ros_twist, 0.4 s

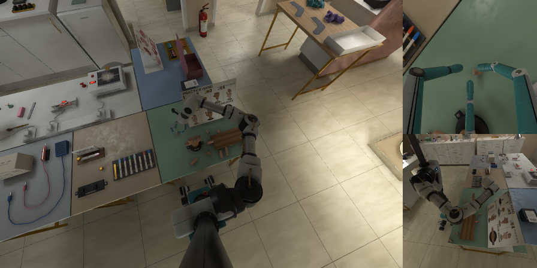R 584 13 88, 6 45 -89, 22 -88 -43, 32, tips 0 -22 199, 20 11 199, -19 11 200. Base. Camera 116 -28 1001, 37 -13 -92, -34 -94 0

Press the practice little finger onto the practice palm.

twist: {linear: {x: -0.002, y: 0.004, z: -0.035}, angular: {x: -0.81, y: 0.04, z: 0.41}}
gripper: {position: 0.032}
thumb: {thumb_x: 0.000, thumb_y: 0.000, thumb_z: 0.000}
index: {index_x: 0.000, index_y: 0.000, index_z: 0.000}
middle: {middle_x: 0.000, middle_y: 0.000, middle_z: 0.000}
cmd_vel: {linear: {x: 0.000, y: 0.000}, angular: {z: 0.000}}
